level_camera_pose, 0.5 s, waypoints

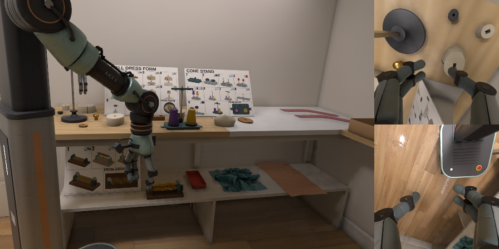R -114 384 738, 0 100 0, -68 0 73, 59, tips 0 -39 145, 12 38 146, -12 38 146. L -548 256 1481, 0 100 0, -47 0 88, 40, tips 0 29 146, 12 -28 147, -12 -28 147. Base. Camera 1151, 2 27 96, 100 -6 0
R472596434500600500432500573059t500500500i500500500m500500500 L363564620500600500453500588040t500500500i500500500m500500500 B500500500

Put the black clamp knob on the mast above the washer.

R471596434500600500432500573060 L334580617500600500453500588040
